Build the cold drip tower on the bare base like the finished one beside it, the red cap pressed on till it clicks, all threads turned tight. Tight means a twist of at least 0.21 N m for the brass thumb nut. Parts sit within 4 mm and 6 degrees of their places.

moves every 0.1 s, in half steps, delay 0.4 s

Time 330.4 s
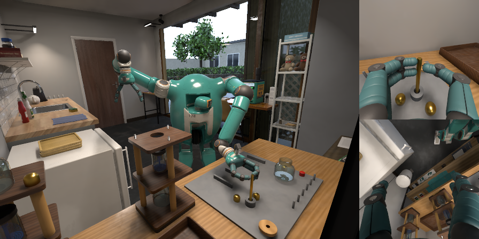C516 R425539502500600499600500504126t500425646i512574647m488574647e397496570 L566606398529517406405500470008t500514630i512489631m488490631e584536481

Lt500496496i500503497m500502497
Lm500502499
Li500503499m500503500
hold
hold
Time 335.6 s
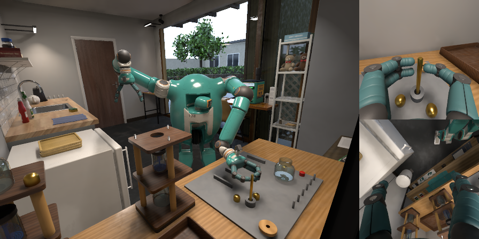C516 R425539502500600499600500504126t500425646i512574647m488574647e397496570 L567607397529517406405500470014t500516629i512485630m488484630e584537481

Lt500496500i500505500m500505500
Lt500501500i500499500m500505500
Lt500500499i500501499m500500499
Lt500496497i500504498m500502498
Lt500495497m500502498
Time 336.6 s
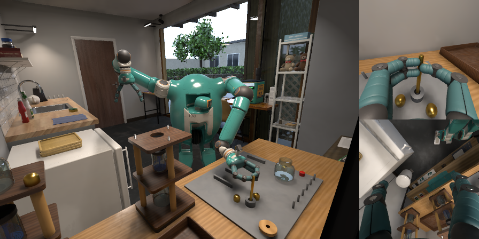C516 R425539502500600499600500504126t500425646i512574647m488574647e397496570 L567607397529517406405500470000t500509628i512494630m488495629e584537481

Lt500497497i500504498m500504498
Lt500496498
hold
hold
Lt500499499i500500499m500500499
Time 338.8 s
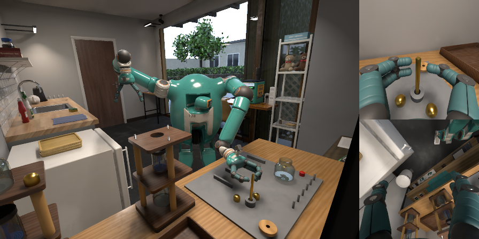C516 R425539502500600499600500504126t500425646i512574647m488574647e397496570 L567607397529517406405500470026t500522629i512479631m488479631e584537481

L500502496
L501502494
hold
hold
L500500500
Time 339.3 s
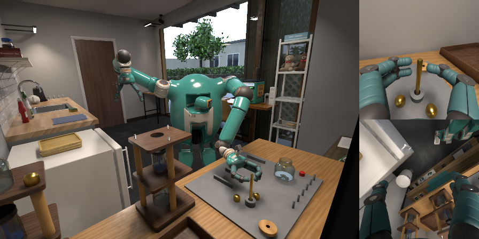C516 R425539502500600499600500504126t500425646i512574647m488574647e397496570 L567607397529517406405500470026t500522629i512479631m488479631e584537481

hold
hold
hold
hold
hold
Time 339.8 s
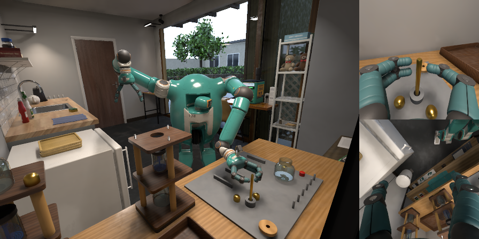C516 R425539502500600499600500504126t500425646i512574647m488574647e397496570 L567607396529517406405500470026t500522629i512479631m488479631e584537482

hold
hold
hold
hold
hold
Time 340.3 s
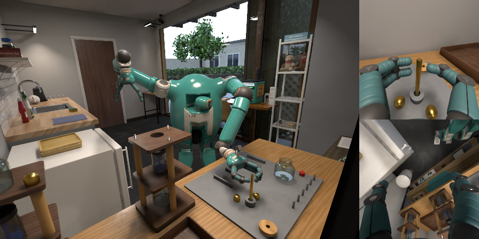C516 R425539502500600499600500504126t500425646i512574647m488574647e397496570 L567607396529517406405500470026t500522629i512479631m488479631e584537481

hold
hold
Lt500495500i500505500m500505500
hold
L501500498t500495500i500505500m500505500
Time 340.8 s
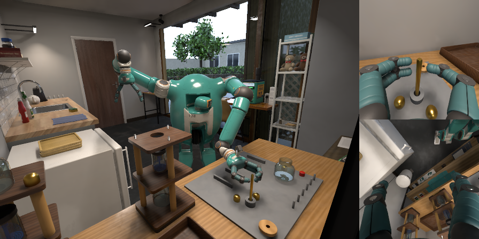C516 R425539502500600499600500504126t500425646i512574647m488574647e397496570 L567607396529517406405500470026t500522629i512479631m488479631e584537481

Lt500497500i500505500m500505500
Lt500498500i500505500m500505500
Lt500498500i500505500m500505500
Lt500497500i500505500m500505500
Lt500496500i500505500m500505500
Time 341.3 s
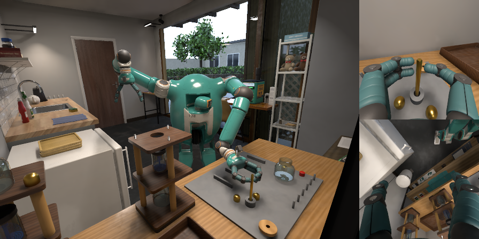C516 R425539502500600499600500504126t500425646i512574647m488574647e397496570 L567607396529517406405500470016t500517629i512484631m488484631e584537481

Lt500496500i500505500m500505500
Lt500501500i500503500m500500499
Lt500499498i500501498m500502498
Lt500496497i500502498m500503498
Li500502498
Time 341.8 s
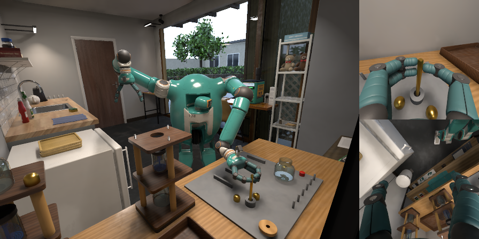C516 R425539502500600499600500504126t500425646i512574647m488574647e397496570 L567607396529517406405500470006t500514630i512490631m488490631e584537481

hold
Lt500496498i500503499m500504499
hold
hold
L500476500
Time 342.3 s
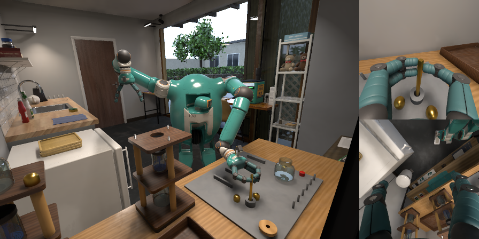C516 R425539502500600499600500504126t500425646i512574647m488574647e397496570 L567607396529518406405500470005t500514629i512491630m488490630e584537481

L499452502
L499436502500498500500
L503432508500492500500
L511424529500474500500
L515422549502456501500e480444506
L517424559501448503500
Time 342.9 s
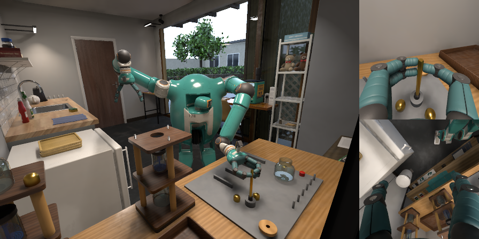C516 R425539501500600499600500504126t500425646i512574647m488574647e397496570 L567600396530517406405500470005t500514629i512492631m488491631e585533481

L517430559501448503500
L515450544502458501500
L509466528500472500500
L504482515500486500500
hold
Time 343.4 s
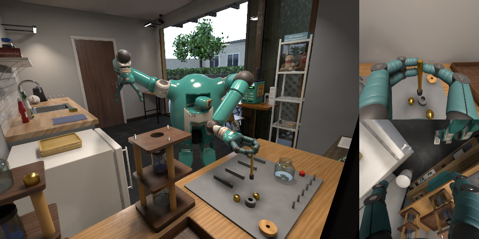C516 R425539502500600499600500504126t500425646i512574647m488574647e397496570 L571579407558518420419499441005t500513629i512492631m488491631e583517482

hold
hold
B499502503
B497508510
B493516520
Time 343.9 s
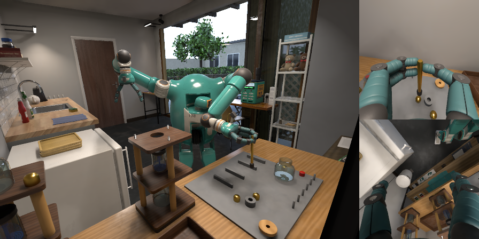C516 R425539502500600499600500504126t500425646i512574647m488574647e397496570 L573573413571519432431499428005t500513629i512492631m488491631e581514483

B489523529
B487527535
B486529538
B487528537
B489524532
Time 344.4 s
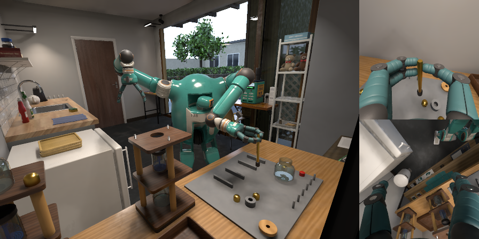C516 R432539499500600499600500508126t500425646i512574647m488574647e400496568 L583573417573519435434500425005t500513629i512492631m488491631e586514486

B491519524
B495511514
hold
hold
hold
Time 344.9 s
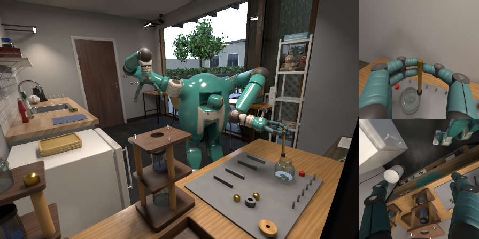C516 R458539495500600499598500521126t500425646i512574647m488574647e416496558 L618573434581519445444499417005t500513629i512492631m488491631e611514503

hold
hold
hold
hold
hold
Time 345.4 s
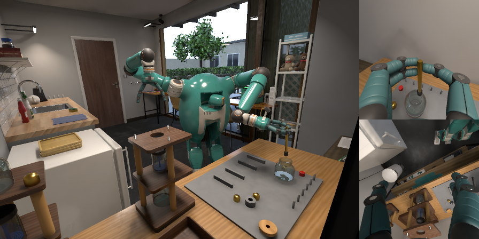C516 R459539495500600499597500523126t500425646i512574647m488574647e419496557 L621573435582519446445500416005t500513629i512492631m488491631e616514506

hold
hold
hold
hold
Lt500497499i500503498m500504497
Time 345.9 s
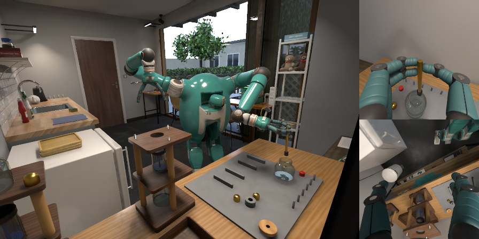C516 R460539495500600499597500523126t500425646i512574647m488574647e419496557 L621573436582519446445499416005t500513629i512492631m488491631e616514506

hold
hold
L505504498505500503500
L510510498511500505500
L510520498513500506500
L508528497509500504500
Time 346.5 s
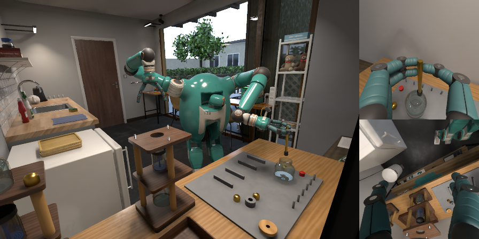C516 R460539495500600499597500523126t500425646i512574647m488574647e419496557 L621573436582519446445499416004t500514629i512492631m488492630e616514506

L505530498
L500532500502500501500
L499540502m500503499
L500546500
L500550500
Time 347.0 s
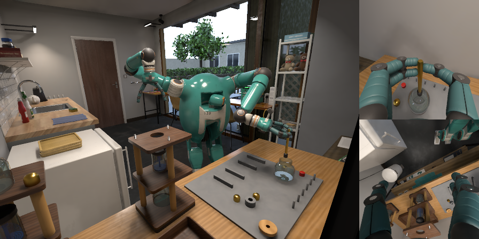C516 R460539495500600499597500523126t500425646i512574647m488574647e419496557 L623577435582526448446504416004t500514629i512492630m488492630e618515506

L500548500
L500550500
L500550500
L500542500
L500532500
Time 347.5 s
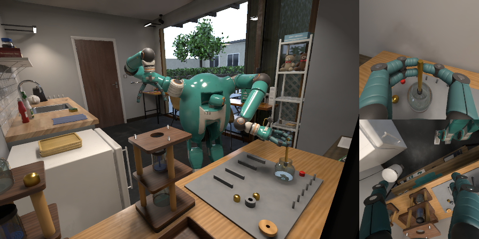C516 R460539495500600499597500523126t500425646i512574647m488574647e419496557 L624589435582527449446505416005t500514629i512492630m488491630e616524505

L500526500
L500522500
L500516500
Lt500497498i500502499m500503499
Lt500497499i500502500
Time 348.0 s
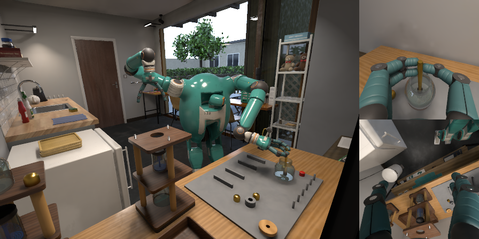C516 R460539495500600499597500523126t500425646i512574647m488574647e419496557 L624601435581527449446505416004t500514629i512492630m488491630e613534505

Lt500496502i500501502m500502502
Lt500505502i500492502m500492502
Lt500514503i500484501m500484501
Li500485500
Lm500490500
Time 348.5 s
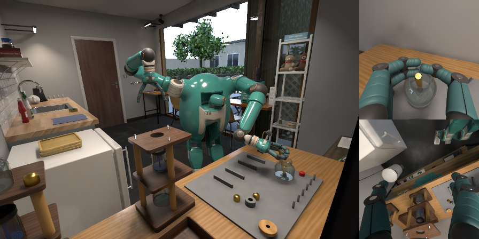C516 R460539495500600499597500523126t500425646i512574647m488574647e419496557 L624604435581527448445504416000t500509627i512495629m488495629e613536505

Lt500503499
hold
hold
hold
hold
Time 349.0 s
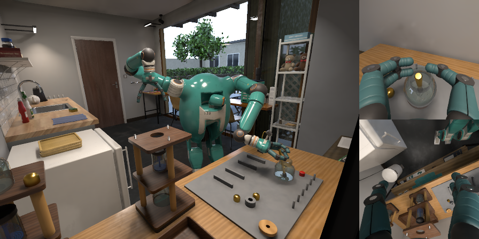C516 R460539495500600499597500523126t500425646i512574647m488574647e419496557 L624604435581527448445504416023t500521631i512481630m488481630e613536505

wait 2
L497500501497500497500
L497500503496500494500
L496500505493500490500
L496500505490500489500
L491500505487500485500
L491498505485500484500
L491500505487500485500
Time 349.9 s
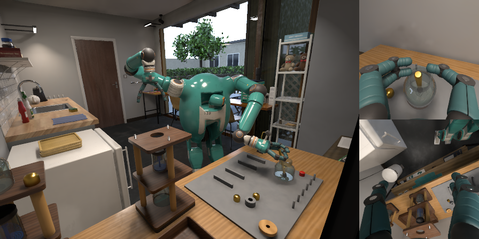C516 R460539495500600499597500523126t500425646i512574647m488574647e419496557 L623604435582524448445504416025t500522630i512479630m488479631e612537505

L493500506488500483500
L493500506486500483500
L493500506485502484500
L493498506487502485500
L494498504486500483500
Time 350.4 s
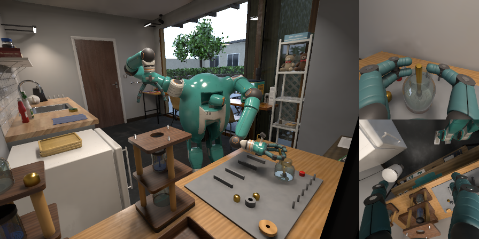C516 R460539495500600499597500523126t500425646i512574647m488574647e419496557 L621603437584507446446502416025t500522630i512479630m488479631e606544506

L492500503485500484500
L491500505487500485500
L496500505492500490500
L497500503494500493500
L499500502496500494500
